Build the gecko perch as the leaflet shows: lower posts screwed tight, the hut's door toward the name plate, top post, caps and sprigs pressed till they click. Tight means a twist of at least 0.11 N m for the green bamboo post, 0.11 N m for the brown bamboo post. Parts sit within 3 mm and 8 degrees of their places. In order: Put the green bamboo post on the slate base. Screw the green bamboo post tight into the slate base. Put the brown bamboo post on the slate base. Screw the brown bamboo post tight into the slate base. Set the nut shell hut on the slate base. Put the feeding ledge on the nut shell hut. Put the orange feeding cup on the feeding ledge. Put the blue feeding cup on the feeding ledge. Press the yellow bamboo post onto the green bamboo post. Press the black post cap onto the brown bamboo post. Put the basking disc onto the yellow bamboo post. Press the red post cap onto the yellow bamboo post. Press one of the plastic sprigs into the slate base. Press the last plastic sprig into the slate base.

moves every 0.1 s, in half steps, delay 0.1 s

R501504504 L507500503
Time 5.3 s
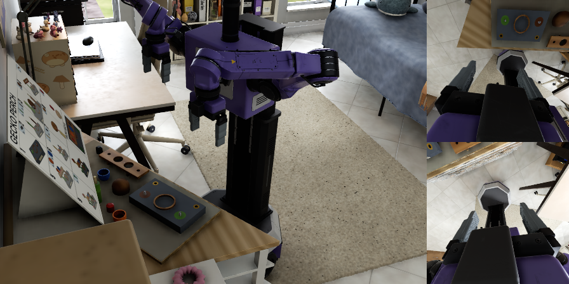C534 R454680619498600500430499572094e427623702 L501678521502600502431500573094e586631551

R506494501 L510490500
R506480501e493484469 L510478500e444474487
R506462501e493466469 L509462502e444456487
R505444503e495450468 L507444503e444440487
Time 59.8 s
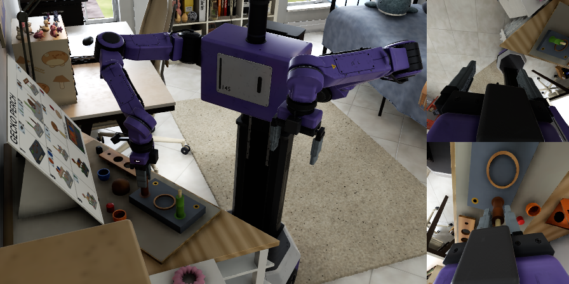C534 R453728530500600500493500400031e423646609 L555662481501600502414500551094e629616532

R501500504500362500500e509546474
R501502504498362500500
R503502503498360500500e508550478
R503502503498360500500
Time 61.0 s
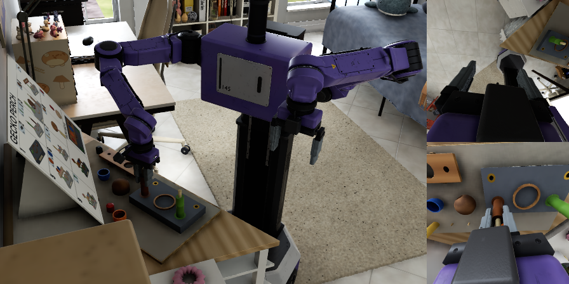C534 R453728530500600500582500443024e421655611 L555662481501600502414500551094e629615532

R503500503500640500500e519488465
R503500503500638500500
R503500503500638500500e521490463
R503500503500638500500
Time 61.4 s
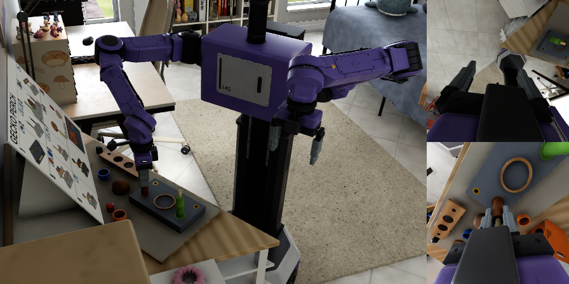C534 R452728530500600500515500401024e422649610 L555662481501600502414500551094e629616532

R503500503500638500500e523486462
R502500502500638502500
R502500502500638502500e525486462
R502500502500638502500
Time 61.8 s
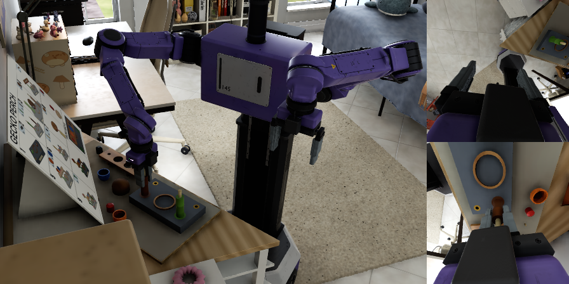C534 R453728530500600500439500421024e424644609 L554662481501600502414500551094e629616532

R502500502500638502500e525490462
R502498502500638502500
R502498502498640502500e528490459
R502498502498640502500
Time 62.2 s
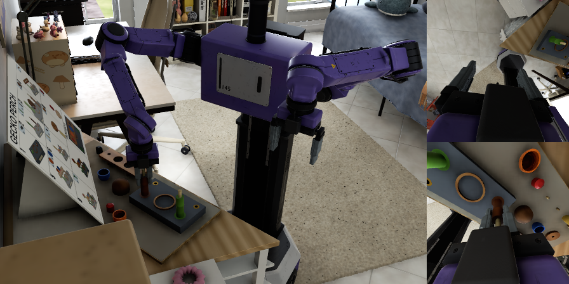C534 R453728530500600501401500490024e427638607 L554662481501600502414500551094e629615532

R502498502498638502500
R502498502498638502500e536486456
R502498502500638502500
R502498502500638502500
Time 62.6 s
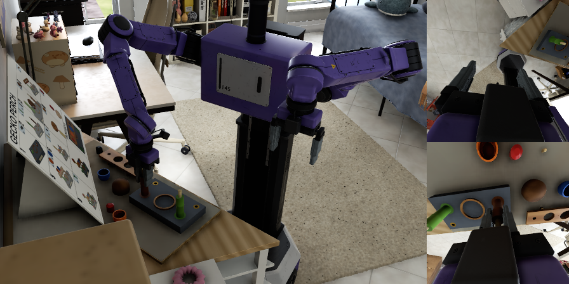C534 R453728530500600500424500565024e431630605 L555662481501600502414500551094e629616532

R502498502500638502500e539490455
R502498502500638502500
R502498502500632502500
R502498502500594502500
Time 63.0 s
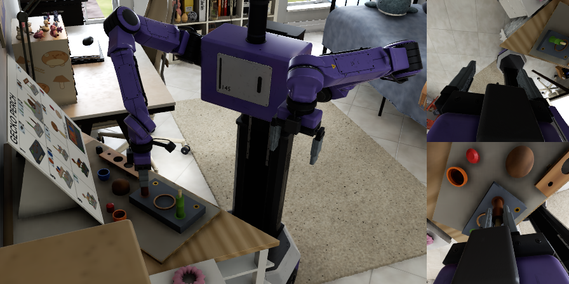C534 R453728530501600500495500600024e437623602 L555662481501600502414500551094e629616532

Re515522464
hold
hold
hold
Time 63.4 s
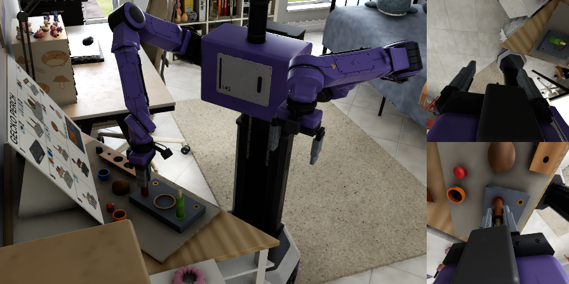C534 R453728530500600500527500596024e441619601 L555662481501600502414500551094e629615532

R503498503500454502510
R503498503500410500507e468564484
R501498504500372500500
R499502504500362500500e455582491
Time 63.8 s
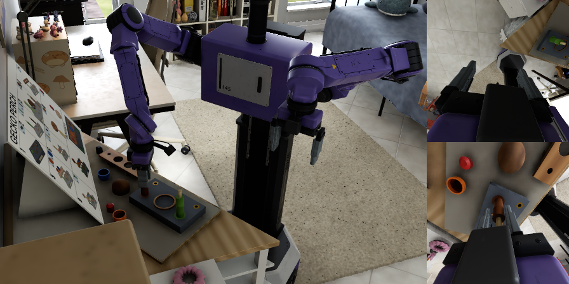C534 R453728530500600500497500600031e440621601 L555662480501600502414500551094e629615532

R497502505500362502500
R499502504500362502500e468578486
R501500504500362502500
R503500503500362500500e478574484
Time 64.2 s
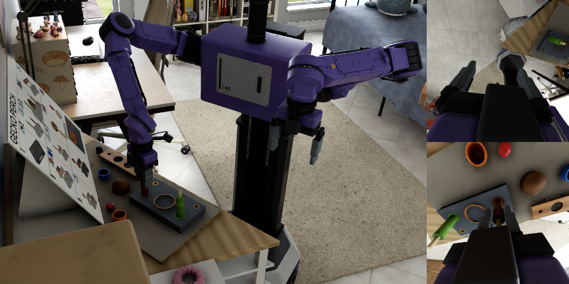C534 R453728530500600500425500566031e432628604 L555662481501600502414500551094e629616532

R501500504500362500500
R501502504500362500500e486568483
R499502504500362502500
R501502504500362502500e493562479
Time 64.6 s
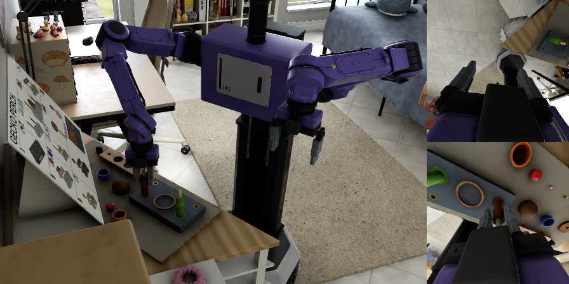C534 R453728530500600500400500491031e427636607 L555662481501600502414500551094e629616532

R501500504500364502500
R503500503500364500500e498556480
R503500503500362500500
R501502504500362500500e501556477
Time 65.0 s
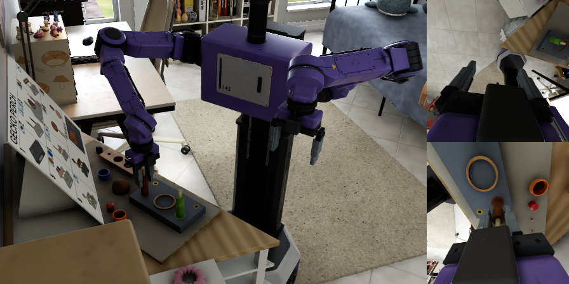C534 R453728530500600500437500422031e425642608 L555662481501600502414500551094e629616532

R501502504500362500500
R501502504500362502500e506554472
R503500503500362502500
R503500503500362500500
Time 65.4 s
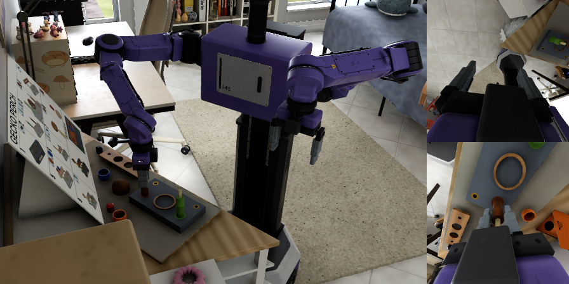C534 R453728530500600500514500401031e423648610 L555662481501600502414500551094e629615532

R501500504500362500500e508546478
R501502504500362500500
R501502504500362500500
R503500503500370500500e511540473
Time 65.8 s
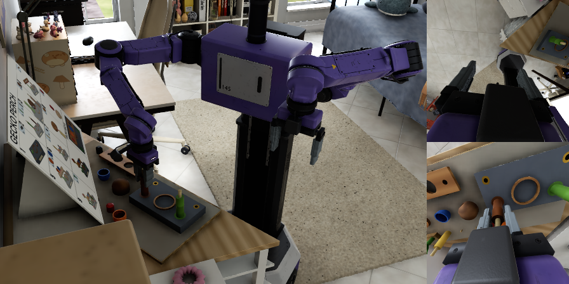C534 R453728530500600500581500442031e422653611 L555662481501600502414500551094e629615532

R501500504500408500500
R503500503500458500481
R500500502500530500500
R502500502498586500500e516498468
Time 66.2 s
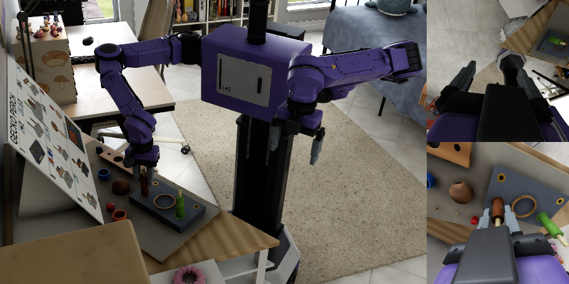C534 R453728530500600500599500487024e421657611 L555662481501600502414500551094e629616532

R502500502498622502500
R502500502500636502500e519490463
R502500502500638500500
R502500502500638500500
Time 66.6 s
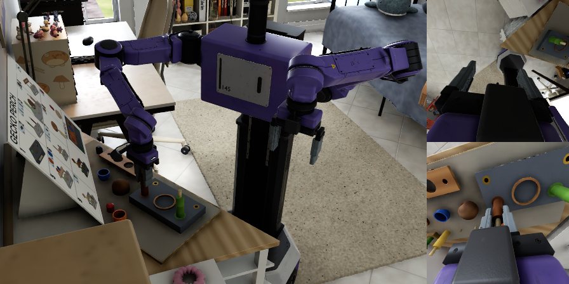C534 R453728530500600500569500427024e422653611 L555662481501600502414500551094e629616532

R502500502500638500500e521486463
R502500502500638500500
R503500503500638500500e521492463
R503500503500638500500
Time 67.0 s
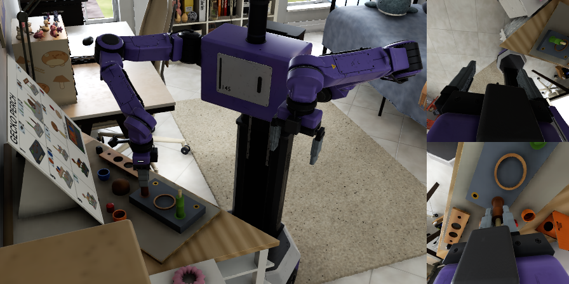C534 R453728530500600500495500400024e423648610 L555662481501600502414500551094e629616532

R503500503500638500500e523488462
R503500503500638500500
R503500503500638500500e526490458
R503500503500640500500
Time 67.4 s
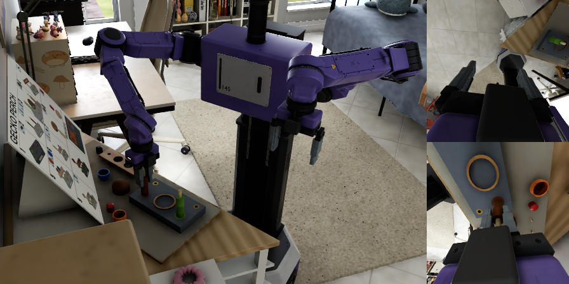C534 R453728530500600500424500435024e424643609 L555662481501600502414500551094e629616532

R503500503500640500500e528488457
R503500503500640500500
R503500503500638500500e530490457
R503500503500638500500
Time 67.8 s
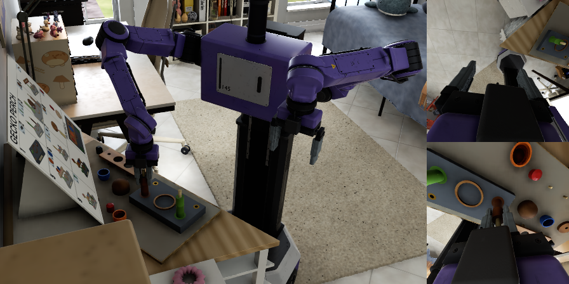C534 R453728530500600500401500511024e427636607 L555662481501600502414500551094e629615532

R503500503500638500500e534490456
R503498503500638500500
R503498503500638500500e536492456
R503498503500638500500
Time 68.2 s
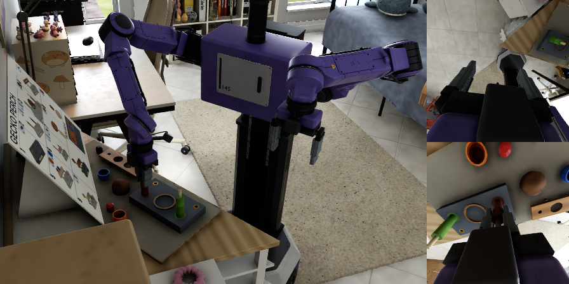C534 R453728530500600500439500579024e432629605 L555662481501600502414500551094e629616532

R502498502500638500500e539496453
R502498502500630500500
R502498502500592502500
R502498502500550502500
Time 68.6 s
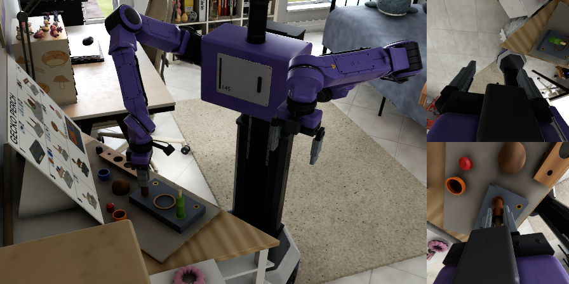C534 R453728530501600500514500599024e438622602 L555662481501600502414500551094e629616532

hold
hold
hold
R503498503500452502510e477554480
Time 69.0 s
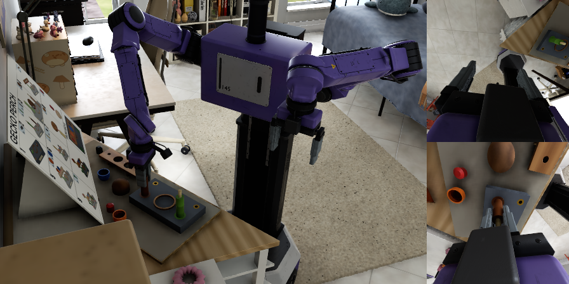C534 R453728530500600500527500596024e441619601 L554662481501600502414500551094e629616532

R503498503500408502507
R501500504500372502500e455578491
R499502504500364500500
R499502504500362500500e463582488
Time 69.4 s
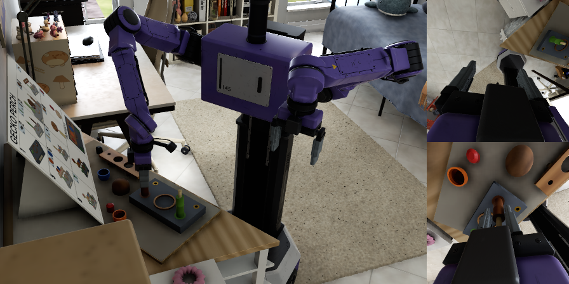C534 R453728530500600500477500597031e437623602 L555662480501600502414500551094e629616532

R499500504500362500500
R501500504500362502500
R501502504500362502500e482572481
R503502503500362500500
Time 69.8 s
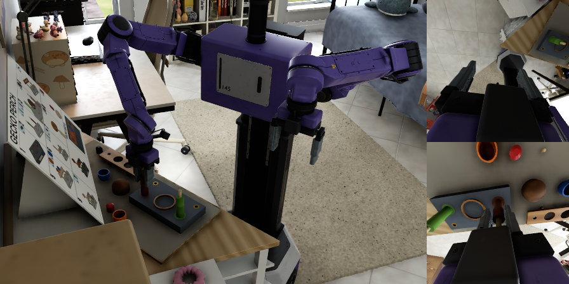C534 R453728530500600500413500550031e430631605 L555662481501600502414500551094e629616532

R501502504500362500500
R499500504500362500500e492560481
R501500504500362502500
R501500504500362502500e497558478
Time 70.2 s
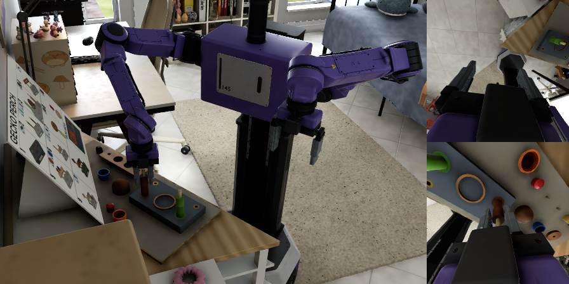C534 R453728530500600500404500471031e426638607 L555662481501600502414500551094e629616532

R503502503500364500500
R501502504500362500500e501558475
R501502504500362500500
R501500504500362500500e503554477
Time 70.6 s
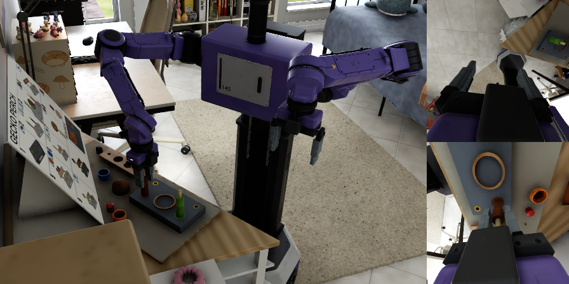C534 R453728530500600500455500411031e424644609 L555662481501600502414500551094e629616532

R501500504500362500500
R503500503500362500500e508550472
R503500503500362500500
R503502503498362500500e508546478
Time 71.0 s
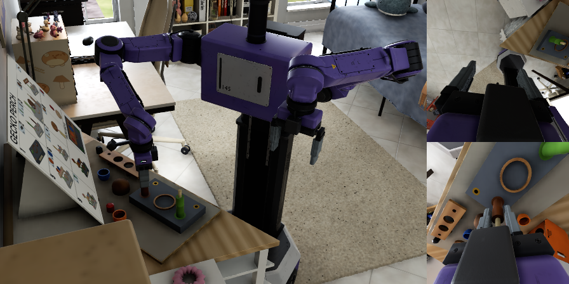C534 R453728530500600500533500406031e422650610 L555662481501600502414500551094e629615532

R501502504498362500500
R501502504498362500500e509546476
R500500502500370502500
R501500504500408502500
